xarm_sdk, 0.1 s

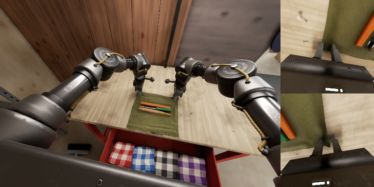R 643 -149 833, 0 0 -100, 100 0 0, 28. L 641 114 833, 0 0 -100, -100 2 0, 24. Base. Camera 124 14 1457, 63 12 -77, 18 -98 0
right.set_servo_cartesian([643.3, -148.7, 833.1, 179.9, 0.0, 90.0])
right.set_gripper_position(218)
left.set_servo_cartesian([640.8, 114.2, 833.2, 180.0, -0.1, -90.9])
left.set_gripper_position(188)
base.move(0.0, 0.0, 0.0)

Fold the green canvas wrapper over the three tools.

right.set_servo_cartesian([642.3, -148.9, 829.9, 179.9, 0.0, 90.0])
right.set_gripper_position(199)
left.set_servo_cartesian([639.5, 113.9, 830.0, 179.9, -0.1, -91.0])
left.set_gripper_position(165)
base.move(-0.2, 0.0, 0.0)
